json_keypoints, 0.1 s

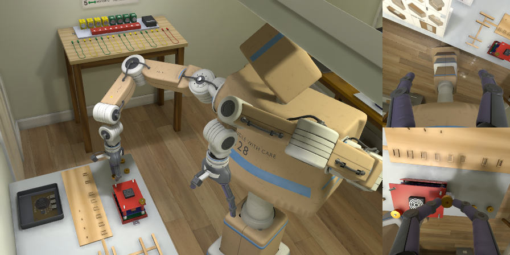R 256 -521 943, 0 0 -100, -36 -93 0, 19, tips 0 -17 146, 0 19 146. L 285 -20 1233, 0 0 -100, 0 -100 0, 126, tips 0 75 146, 0 -74 147. Base. Camera 915 410 2095, -60 -50 -62, -67 74 5
{"right": {"points": [255.2, -521.0, 1062.9, 262.7, -502.7, 942.9, 248.7, -539.1, 942.9], "thumb": [0.0, -16.7, 145.9], "index": [0.0, 18.9, 146.1]}, "left": {"points": [284.8, -20.8, 1352.7, 284.5, -93.5, 1232.5, 284.5, 52.6, 1232.9], "thumb": [0.0, 74.6, 146.0], "index": [0.0, -74.0, 146.6]}, "base": [0.0, 0.0, 0.000]}

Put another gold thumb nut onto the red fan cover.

{"right": {"points": [267.8, -511.1, 1061.1, 271.0, -499.0, 941.1, 265.1, -522.6, 941.0], "thumb": [0.0, -5.7, 141.9], "index": [0.0, 2.3, 140.3]}, "left": {"points": [284.5, -20.8, 1352.7, 284.4, -93.6, 1232.6, 284.4, 52.5, 1232.9]}, "base": [0.3, 0.2, 0.000]}
